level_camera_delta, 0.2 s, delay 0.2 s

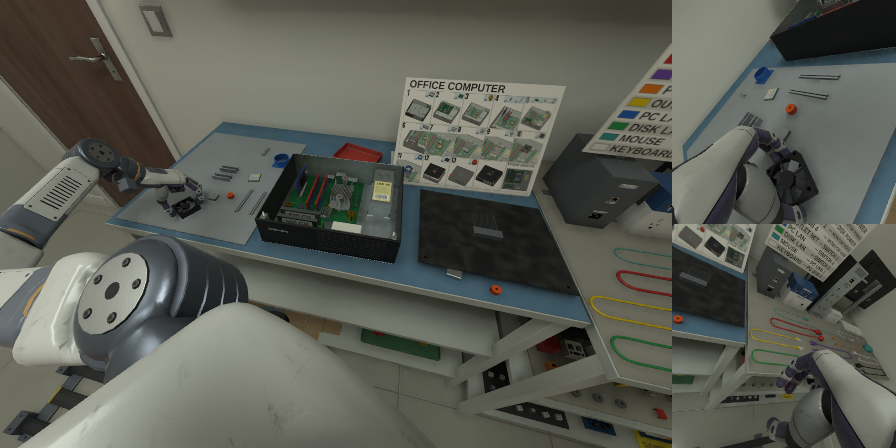R 453 322 -9, 0 100 0, 71 0 70, 37, tips 15 20 124, 24 73 125, 6 73 125, -10 40 66, -22 39 60. L -429 488 513, 0 100 0, -66 0 -75, 62, tips 15 -7 125, 24 -84 125, 7 -84 125, -10 -42 56, -22 -41 51. Base. Head 45 48. Camera 508, 0 74 67, 100 0 0

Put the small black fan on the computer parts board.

R500500501500500500501t500500500i500500500m500500500r500500500l500500500 L500501500500500500511t500503500i499494500m499490500r500501506l500502505 B500500500 E499500
